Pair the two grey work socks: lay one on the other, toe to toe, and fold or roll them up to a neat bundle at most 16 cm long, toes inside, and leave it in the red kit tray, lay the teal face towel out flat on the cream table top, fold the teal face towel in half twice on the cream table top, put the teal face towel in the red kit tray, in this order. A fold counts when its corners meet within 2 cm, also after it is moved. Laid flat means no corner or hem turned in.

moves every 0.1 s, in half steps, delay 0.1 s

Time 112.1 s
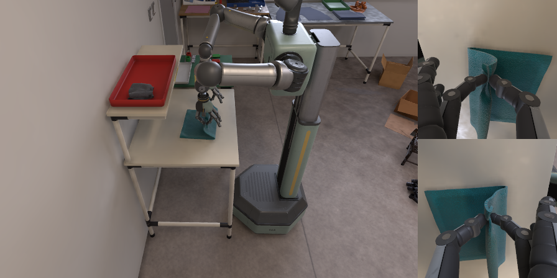C542 R490736598507600499599493491002t500490644i523584643m500510647r477577645e511628657 L485736542506600500401506510002t500512644i523422645m500492647r477422645e497628480

R440542507500502496500e481522470 L440540505
R448540505500500498500 L448538503
R456536504500500498500 L458534502
R462530501500500498500 L462530503
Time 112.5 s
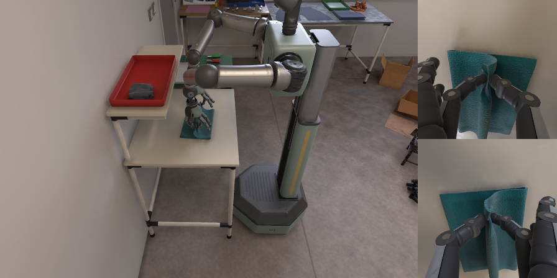C542 R478745599510599499599490490002t500490644i523584643m500510647r477577645e507633650 L473745543507600499401507510002t500512644i523422645m500492647r477422645e496634487

R472524503500500498500 L472524503
R484514501 L484514501
R494506501 L494506501
R500500500
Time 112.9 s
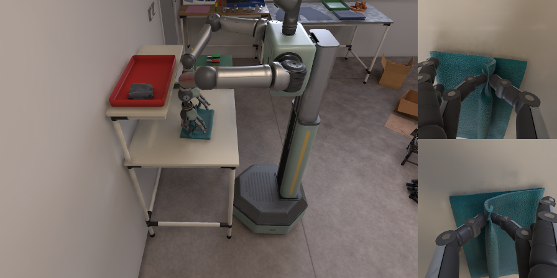C542 R473749600511599499599488490002t500490644i523584643m500510647r477577645e506636647 L468749544507600499401507510002t500512644i523422645m500492647r477422645e495637490

hold
hold
R497498508500500504500 L497498508
R493498517501500506500t500522488m500463476 L493500517t500477488m500536476
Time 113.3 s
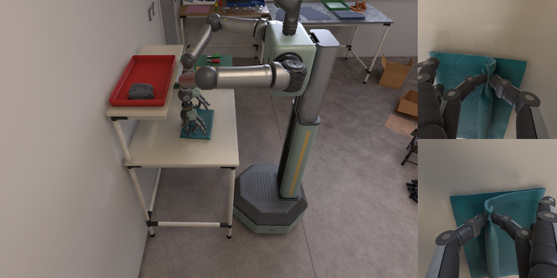C542 R472749600510599499599490490002t500490644i523584643m500510647r477577645e506636648 L468749544506600499401506510002t500512644i523422645m500492647r477422645e495637491

R495500514t500512493m500475485r500507497 L493502515500500502500t500486493i500494497m500524485r500494497
R497502506498500504500t500493499i500511492m500499496r500517491 L496502504t500505499i500486492m500499496r500486492
R496504500t500480501i500517487m500518499r500523486 L496502498500500504500t500518501i500482490m500480500r500481489
R494504499500500504500t500478502m500522500r500518487 L494504499501500506500t500521501i500484489m500477500r500485490
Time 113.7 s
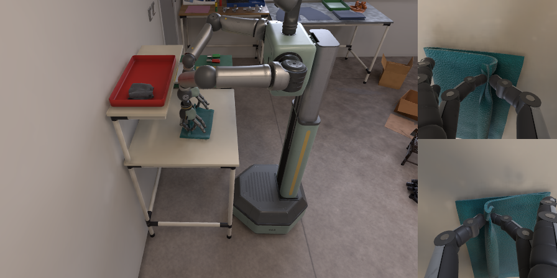C542 R471750603507600499599493490010t500485643i523589640m500512645r477592638e507636649 L466750546505600499401505510009t500516644i523410639m500489645r477410639e495638493

R488504499501500508500t500480501m500522501r500510492 L486506501501500508500t500519501i500487490m500478501r500489492
R480504500501500512500t500490500i500507494m500510500 L478506502501500512500t500509500m500490500r500492494e499502506
R468504503502500518500t500497500i500506495m500502500r500502498 L468504503502500518500m500497500e498498502
R460502504502500522500i500506495 L462502503502500522500e498498500
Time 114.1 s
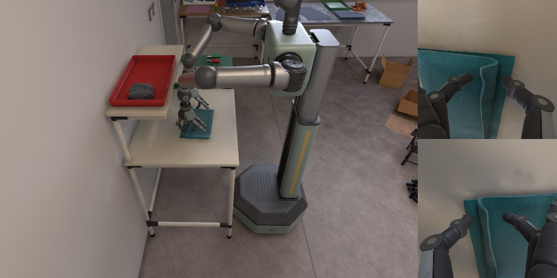C542 R466751603498600499600501490046t500468645i523597634m500532646r477602630e507636649 L461751547496600500401496510045t500532645i523398630m500469646r477398630e495638493

R464492503502500522500i500506494 L464492503502500522500m500501500
R470478501502500520500i500503497 L470478503502500522500
R484468501501500514500i500502498 L484466499501500516500
R496460500501500508500i500504497 L498460500501500510500
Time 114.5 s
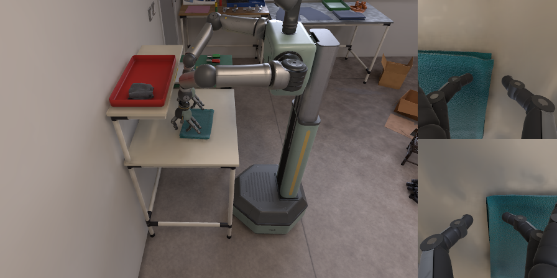C542 R459748604485599501598515490044t500468645i523600632m500530646r477602629e508634651 L454747547481598501402481510045t500532645i523398629m500470646r477397629e495635491

R504464500 L504466500501500506500
R506474497i500502498 L506474497
R504486500
L502496498
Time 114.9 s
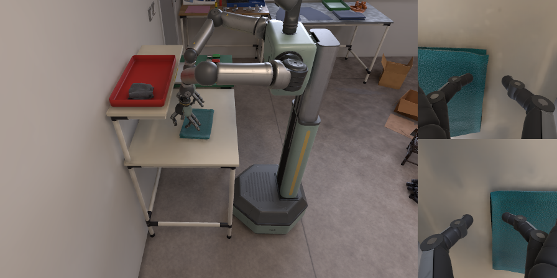C542 R459742604484599501598516491044t500468645i523603629m500530646r477603629e509631653 L454742547479598501403479510044t500532645i523398629m500470646r477397629e495631490

hold
L502498500
R502498498500498500500t500498500m500502500 L504498500500498502500t500502500m500498500
R503498494502490502500t500494500m500505500 L510496497502492502500t500506500m500494500
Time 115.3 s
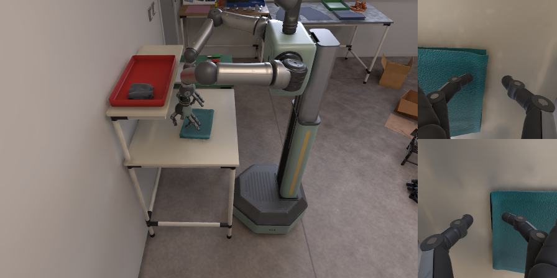C542 R459742604484599501598516491045t500468645i523603629m500530646r477603629e509631653 L454742547478598501403478509045t500532645i523398629m500470646r477397629e495631490

R505498488506476501500t500491500m500509500 L520496496506480499500t500509500m500491500
R506498475510456501500t500490500m500509500 L533496493508462499500t500509500m500491500
R507498465512438501500t500493500e487502471 L547494490512448499500
R508498459516422501500e487500465 L557494487514436499500e502510474
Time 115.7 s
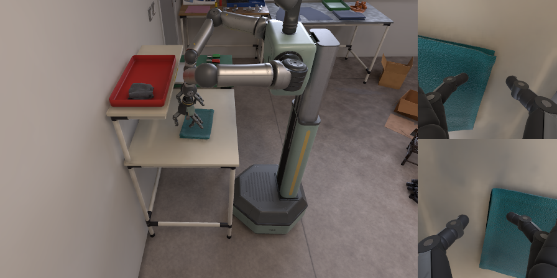C542 R460742599482598502596517522062t500459645i523603629m500539646r477603629e507630649 L461741546478598501404479483062t500540645i523398629m500461646r477397629e496633485

R512498455518412500500 L565492486516428499500
R510496453518410502500e486496461 L567490488516424499500
R510498455518410502500e486504461 L567492488516422499500
R510500455518414500500 L562494492516426501500
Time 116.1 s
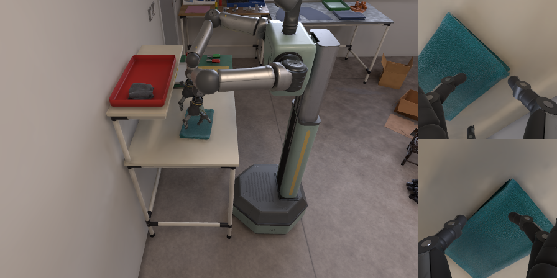C542 R461742589480598503561510579065t500458645i523603629m500540646r477603629e504629641 L475740544479598501428485432065t500542645i523398629m500460646r477397629e497636478

R508500457516420501500e488500459 L558496501516430501500
R507502461514434501500e491510473 L552500519514438503500
R505504465508452501500 L540506543512450505500
R503506470504472502500 L531514572513460511500e487510578
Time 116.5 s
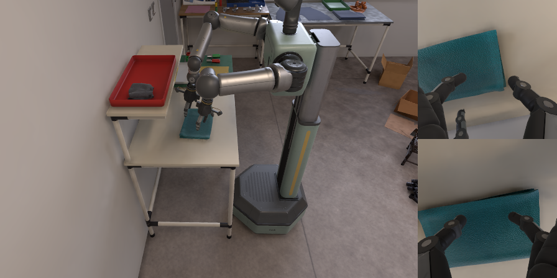C542 R462743581478598502516501599065t500458645i523603629m500540646r477603629e502629634 L485740547476597502466493406065t500542645i523398629m500460646r477397629e496640481

R500508474502490502500 L522518590511470513500e489502603
R500508478500498500500 L514516591509476513500e491508603
R500506480 L511516581509480513500e500518590
R501504484 L509512559507486511500e502520564
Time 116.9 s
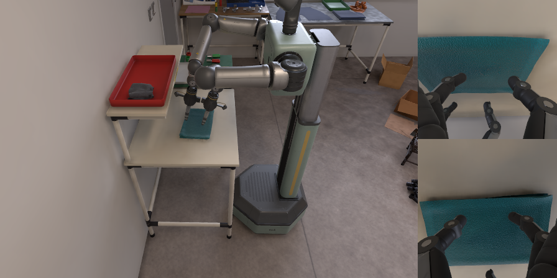C542 R462745576478597502511500599065t500458645i523603629m500540646r477603629e501631629 L488744566466594503486498401065t500542645i523398629m500460646r477397629e495642502

R503502490 L507506535505492508500
R501498494 L503500516
hold
R502498498 L502498500
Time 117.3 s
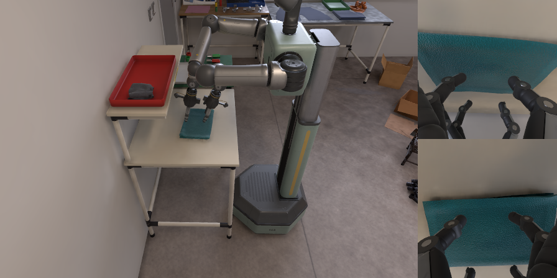C542 R462745574478597502511500599065t500458645i523603629m500540646r477603629e501631628 L489745571463593504489500401065t500542645i523398629m500460646r477397629e495644508

hold
L502500500
R502504498 L502504498
R502512498 L502510496
R502522496 L501522494
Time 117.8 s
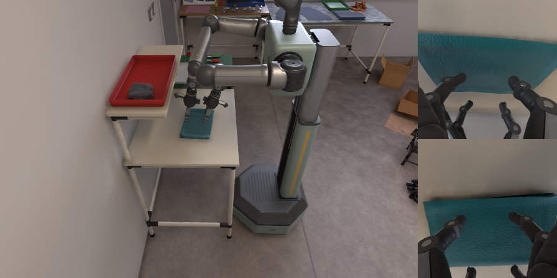C542 R462746574478598502511500599065t500458645i523603629m500540646r477603629e501632627 L489746571463593504489500401065t500542645i523398629m500460646r477397629e495645508

R499530494 L501532492
R501534492 L501534492
R501534494 L501534492
R501526494 L501526494
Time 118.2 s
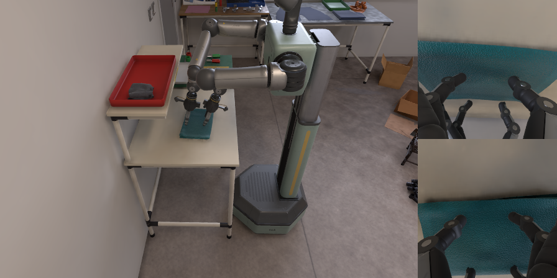C542 R461753573478598502511500599065t500458645i523603629m500540646r477603629e500638625 L488753570463593504489500401065t500542645i523398629m500460646r477397629e496650507

R502516496t500502500m500498500 L502516496t500498500m500502500
Rt500505500m500495500 L502506498502500500500t500495500m500505500
R504500500502500500500
R502500500t500505500m500495500 L502502498504502500500t500495500m500505500
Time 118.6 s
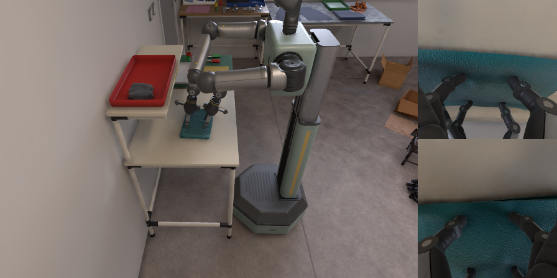C542 R462756572478597502511500599062t500460645i523603629m500539646r477603629e500639623 L488756569463593505489501401062t500540645i523398629m500461646r477397629e496651506

Rt500505500m500495500 Lt500495500m500505500
Rt500505500m500495500 L502502498504502498500t500495500m500505500
R502500500502500500500t500505500m500495500 L502502500504502498500t500495500m500505500
Rt500505500m500495500 L502502498504502500500m500505500
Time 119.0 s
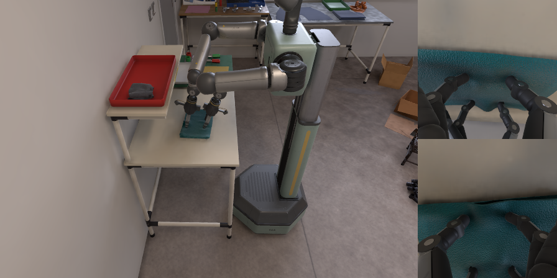C542 R462756572478597503511499599053t500464645i523603629m500534646r477603629e500639623 L488756569464593507488503401054t500537645i523398629m500465646r477397629e496651503

Rt500505500m500495500 L502502498506500499500t500495500m500505500
R502502500502502500500t500505500m500495500 L502502500506500499500m500505500
Rt500505500m500495500 L502502500504502500500t500496500m500505500
R502500500502500500500t500505500m500495500 L504504500504502500500t500496500m500505500
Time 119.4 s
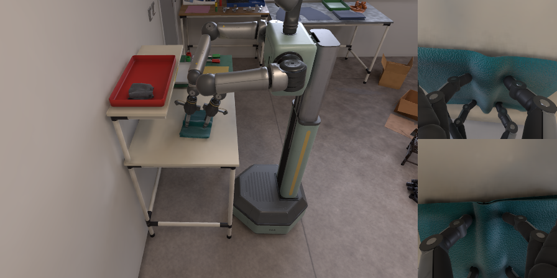C542 R462756572478597504511498599044t500468645i523603629m500530646r477603629e500639622 L488755569463593510487506401047t500534645i523398629m500470646r477397629e495651501

Rt500505500m500495500 L502504500506502497500t500496500m500505500
R502502502502500500500t500505500m500495500 L502504500506502497500t500496500m500505500
Rt500505500m500496500 L504504500506502499500m500505500
R502502502502500500500t500505500m500496500 L504504502t500496500m500505500
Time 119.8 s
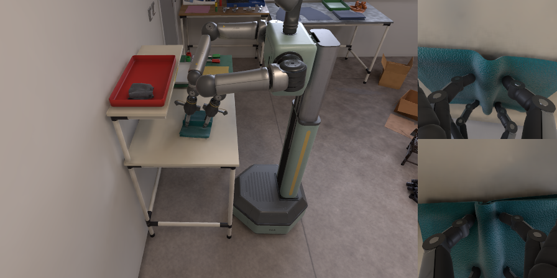C542 R461756572478597505511497599035t500472645i523603629m500525646r477603629e500639621 L488755569464592513486508401039t500531644i523398629m500475646r477397629e495651498

Rt500505500m500496500 Lm500505500e500498496
Rt500505500m500496500 L502504502502500498500t500496500m500505500
Rt500505500m500496500 Lm500505500
Rt500505500m500496500 Lt500496501m500505500
